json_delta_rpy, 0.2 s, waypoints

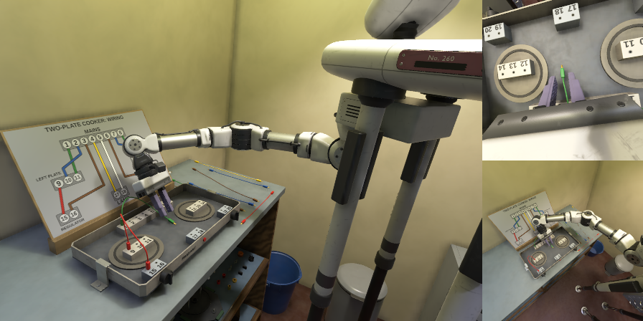R 516 467 64, -45 -29 -84, -54 84 -1, 23. Base. Camera -231 710 539, 77 -53 -35, -53 -84 9

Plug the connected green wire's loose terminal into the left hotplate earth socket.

{"arm": {"position": {"x": -7.7, "y": -5.8, "z": -14.9}, "rotation": {"roll": 0.9, "pitch": -0.9, "yaw": -0.1}}, "base": {"forward": -0.1, "left": 0.1, "turn_left": 0.0}}
